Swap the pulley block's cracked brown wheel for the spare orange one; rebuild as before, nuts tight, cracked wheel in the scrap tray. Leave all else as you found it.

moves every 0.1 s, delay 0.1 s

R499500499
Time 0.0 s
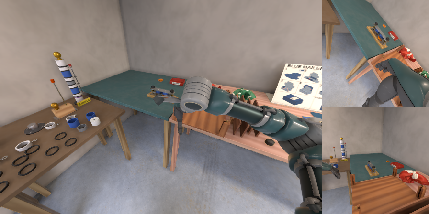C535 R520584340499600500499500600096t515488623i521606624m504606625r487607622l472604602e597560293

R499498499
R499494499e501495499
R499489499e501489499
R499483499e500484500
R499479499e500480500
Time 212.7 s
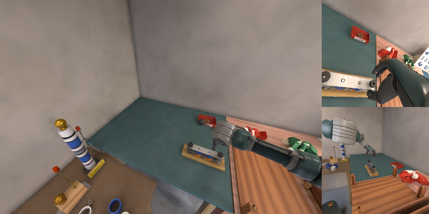C534 R575628341500600500571500571042t515518624i524575626m506576625r490541564l478539558e617574264

R489498499
hold
hold
hold
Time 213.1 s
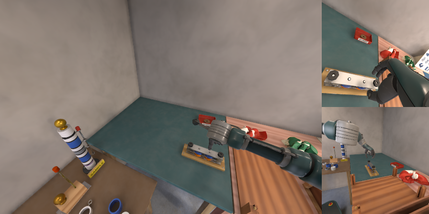C534 R571628341500600500570500572042t515518624i524575626m506576625r490541566l478539560e615576268

hold
hold
R499499500
hold
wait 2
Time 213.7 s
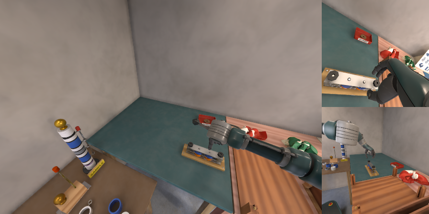C534 R571628341500600500570500572042t515518624i524575626m506576625r490541566l478539560e615576268

hold
hold
hold
hold
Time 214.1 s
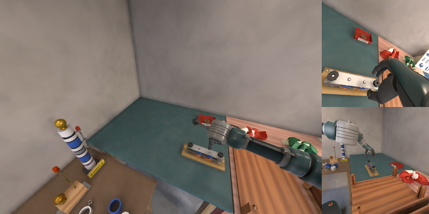C534 R571628341500600500570500572042t515518624i524575626m506576625r490541566l478539560e615576268

hold
hold
hold
hold
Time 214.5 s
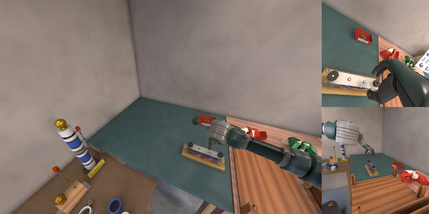C534 R571628341500600500570500572042t515518624i524575626m506576625r490541566l478539560e615576268

done
